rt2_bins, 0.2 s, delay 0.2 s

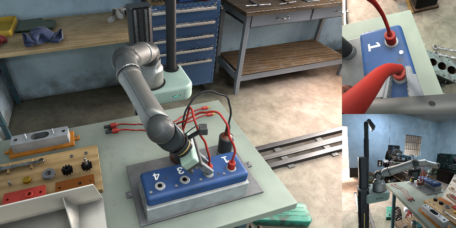R 744 22 155, 11 63 -77, 99 -17 0, 21. Base. Camera 1272 -255 819, -76 23 -61, 29 96 -1

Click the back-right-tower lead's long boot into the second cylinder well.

0 128 129 125 128 128 128 254 128 128 128
